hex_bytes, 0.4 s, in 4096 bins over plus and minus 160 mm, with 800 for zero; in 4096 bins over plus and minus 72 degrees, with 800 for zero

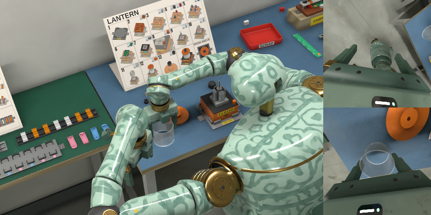R -97 1423 1314, 0 100 0, 91 0 42, 81. L -154 1254 1008, 0 100 0, 46 0 89, 110. Base. Camera 1471, -5 71 71, 100 7 0

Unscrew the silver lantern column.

8018007F37FE7FD80021F800800800800800800000800800800
